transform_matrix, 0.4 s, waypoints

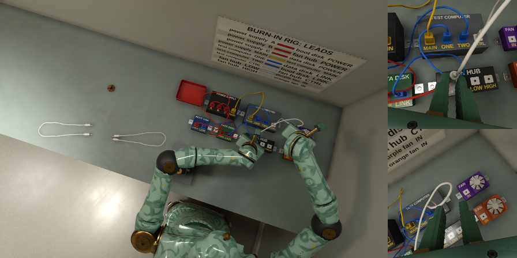R 681 -199 298, 51 -23 -83, -37 -93 3, 20. L 632 -66 147, 57 -18 -80, -33 -95 -1, 11. Base. Camera 382 144 1272, 18 5 -98, 31 -95 1
right matrix: 0.775 -0.371 0.511 0.681 -0.289 -0.928 -0.235 -0.199 0.562 0.034 -0.827 0.298; gripper: 0.020
left matrix: 0.754 -0.326 0.571 0.632 -0.270 -0.945 -0.185 -0.066 0.600 -0.015 -0.800 0.147; gripper: 0.011
base: 0.000 0.000 0.000

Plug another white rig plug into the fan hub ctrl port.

right matrix: 0.710 -0.499 0.497 0.651 -0.411 -0.866 -0.284 -0.211 0.572 -0.003 -0.820 0.354
left matrix: 0.751 -0.313 0.582 0.615 -0.248 -0.950 -0.191 -0.091 0.613 -0.001 -0.790 0.100; gripper: 0.000
